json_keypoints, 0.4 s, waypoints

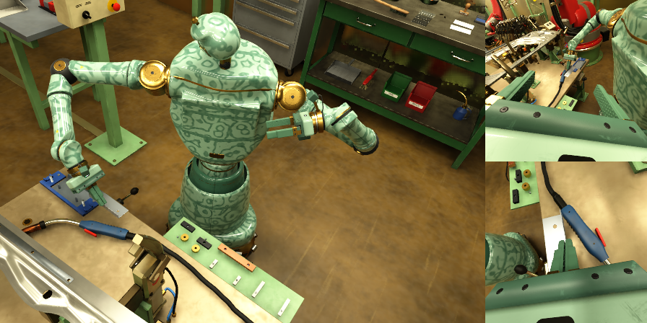R 440 -367 774, 34 55 -76, 86 -52 1, 1. L 363 166 1129, 10 -95 -29, -91 3 -41, 110. Base. Camera 1219 66 1824, -71 3 -70, -7 99 11
{"right": {"points": [399.5, -433.5, 865.2, 431.1, -362.1, 773.5, 448.9, -372.8, 773.6]}, "left": {"points": [351.2, 280.3, 1164.2, 303.6, 168.1, 1102.9, 422.2, 164.1, 1155.8]}, "base": [0.0, 0.0, 0.000]}

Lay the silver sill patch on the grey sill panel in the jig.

{"right": {"points": [347.5, -573.0, 865.5, 378.5, -501.4, 773.9, 395.8, -511.6, 773.9]}, "left": {"points": [351.1, 280.4, 1164.2, 303.5, 168.2, 1102.9, 422.2, 164.2, 1155.8]}, "base": [-0.1, -0.2, -0.001]}
